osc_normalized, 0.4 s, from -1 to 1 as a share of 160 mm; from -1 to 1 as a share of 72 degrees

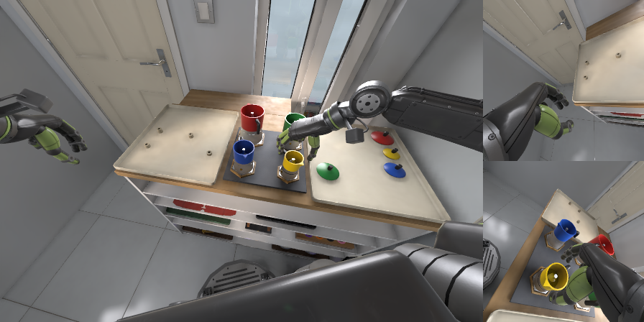R 396 -252 125, -1 -1 -100, 56 83 -1, 74, tips 15 2 124, 24 91 126, 6 92 125, -10 41 66, -21 39 59. L 445 334 204, 1 -1 -100, -99 -17 -1, 31, tips 16 -24 124, 23 -69 125, 6 -70 125, -10 -40 66, -21 -39 59. Base. Camera 96 -16 502, 62 -13 -77, -20 -98 0

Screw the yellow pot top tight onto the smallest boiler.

[0.002, 0.006, -0.023, 0.006, 0.002, 0.472, -0.54, 0.000, 0.000, 0.000, 0.000, 0.000, 0.000, 0.000, 0.000, 0.000, 0.000, 0.000, 0.000, 0.000, 0.000, 0.000, 0.003, -0.001, -0.001, 0.000, 0.000, 0.000, 0.37, 0.000, 0.000, 0.000, 0.000, 0.000, 0.000, 0.000, 0.000, 0.000, 0.000, 0.000, 0.000, 0.000, 0.000, 0.000, 0.000, 0.000, 0.000]
